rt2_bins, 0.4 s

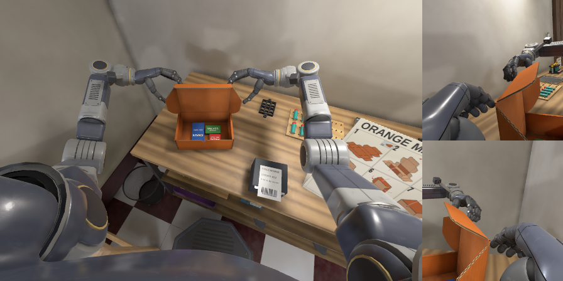R 618 -11 194, -30 64 -71, 46 75 48, 75, tips 15 2 124, 21 92 126, 4 92 126, -13 92 121, -28 94 108. L 578 245 195, -11 -70 -71, -66 58 -48, 75, tips 15 -2 124, 21 -91 126, 4 -92 125, -13 -92 122, -27 -91 108. Base. Head 9 57. Camera 104 12 629, 53 9 -84, 16 -99 0

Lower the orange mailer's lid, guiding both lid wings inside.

0 127 127 128 128 128 128 54 128 128 128 128 128 128 128 128 128 128 128 128 128 128 128 127 129 128 128 128 128 57 128 128 128 128 128 128 128 128 128 128 128 128 128 128 128 128 128 128 128 128
